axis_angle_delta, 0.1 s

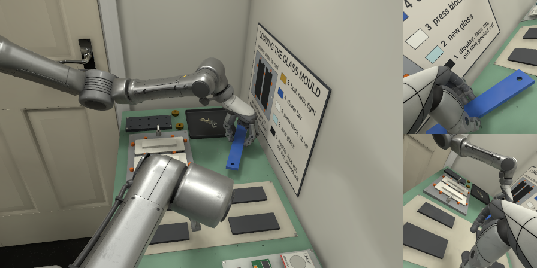R 623 -73 93, 2 12 -99, 17 98 12, 24, tips 15 23 122, 17 79 123, 7 47 80, -11 43 71. L 807 229 42, -1 0 -100, -92 40 1, 31, tips 15 -26 134, 25 -74 135, 7 -73 135, -11 -45 61. Base. Camera 556 -504 611, 14 80 -58, 99 -16 2

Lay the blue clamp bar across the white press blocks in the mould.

right position: 0.0 0.0 0.0; rotation: -0.58 0.81 -0.11 0.1; gripper: 2.5; thumb: 0.0 0.0 0.0; index: 0.0 0.0 0.0; middle: 0.0 0.0 -0.1; ring: 0.0 0.0 0.0
left position: -2.7 0.1 3.1; rotation: 0.00 0.01 1.00 4.5; gripper: 1.6; thumb: 0.0 -1.4 -0.3; index: -0.1 0.6 -0.1; middle: -0.1 0.8 -0.2; ring: 0.0 -0.2 0.0
base: 0.0 0.0 0.0
